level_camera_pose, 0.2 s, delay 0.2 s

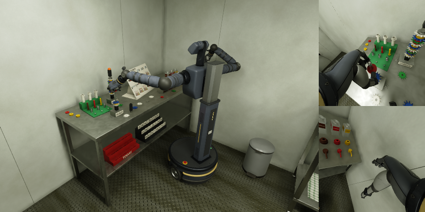R 543 529 2095, 0 100 0, -11 0 99, 96, tips 15 -12 123, 21 106 124, 4 106 125, -13 107 122, -28 104 102. L -352 598 1409, -5 90 42, 99 -1 13, 15, tips 18 -26 106, 17 -67 108, 6 -45 62, -11 -43 56, -22 -42 51. Base. Camera 1613, 1 46 89, 100 -2 0
R636632774500600500489500599096t500500500i500500500m500500500r500500500l500500500 L412649602495590542599499513015t500500500i500500500m500500500r500500500l500500500 B500500500

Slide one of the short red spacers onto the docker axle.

L412670603495590542599500513000t500493497i501507497m500501501
